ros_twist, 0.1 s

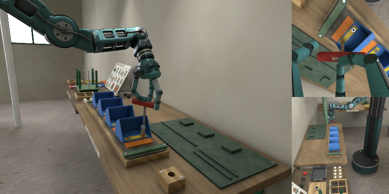R 487 -365 1045, 0 0 -100, 51 86 0, 42, tips 0 -61 153, 3 2 137, -20 12 150. Base. Camera -139 -617 1242, 90 36 -26, 39 -92 4

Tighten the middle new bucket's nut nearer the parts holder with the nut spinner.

twist: {linear: {x: 0.000, y: -0.004, z: 0.002}, angular: {x: 0.00, y: 0.00, z: 0.00}}
gripper: {position: 0.043}
thumb: {thumb_x: 0.000, thumb_y: 0.026, thumb_z: -0.005}
index: {index_x: 0.032, index_y: 0.019, index_z: 0.007}
middle: {middle_x: -0.019, middle_y: 0.014, middle_z: -0.001}
cmd_vel: {linear: {x: 0.000, y: 0.000}, angular: {z: 0.00}}
